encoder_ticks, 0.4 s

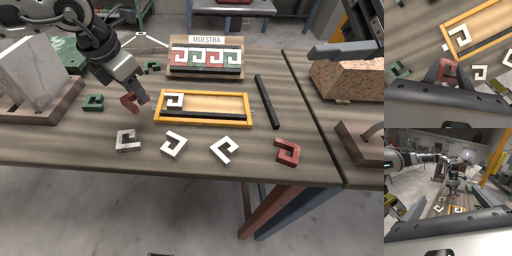R joints 43 33 -5 99 -56 88 -66, 417 -138 282, -11 99 -7, 91 13 40, 110. L joints 101 52 -98 112 -90 72 23, 458 163 96, 24 -19 -95, -62 -78 0, 42. Torso joints 361. Base. Camera 117 6 380, 64 5 -76, 7 -100 0
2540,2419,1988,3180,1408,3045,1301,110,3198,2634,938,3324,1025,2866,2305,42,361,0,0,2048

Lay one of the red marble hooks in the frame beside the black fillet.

2540,2419,1988,3180,1409,3046,1301,110,3206,2420,932,3235,964,2895,2647,32,361,0,0,2048
